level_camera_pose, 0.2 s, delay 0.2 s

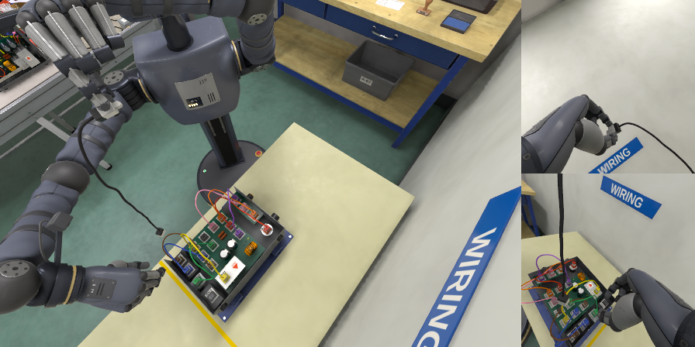R -282 540 39, 8 96 26, 96 0 -27, 12, tips 15 28 124, 16 66 125, 6 44 74, -10 41 66, -21 39 60. L -187 186 184, 45 56 -69, -31 83 47, 4, tips 15 -32 124, 16 -58 125, 7 -45 63, -11 -43 55, -22 -42 51. Base. Camera 862, -7 90 43, 100 8 0
R429635260508596526596500473012t500500500i500500500m500500500r500500500l500500500 L453546296545556431469583547004t500500500i500500500m500500500r500500500l500500500 B500500500

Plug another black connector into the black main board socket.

L450546299546556431469583547000t502488497i502511496
